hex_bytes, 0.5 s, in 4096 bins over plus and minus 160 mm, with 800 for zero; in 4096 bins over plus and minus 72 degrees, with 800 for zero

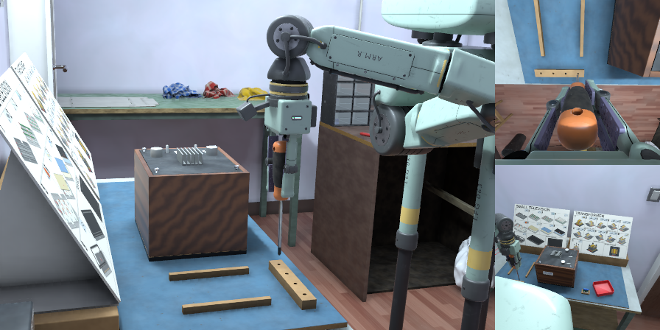R 72 268 978, 0 100 0, -29 0 96, 28. Base. Camera 441, 1 24 97, 100 -4 0

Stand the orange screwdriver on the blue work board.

7EF800907800800800FF4800800800
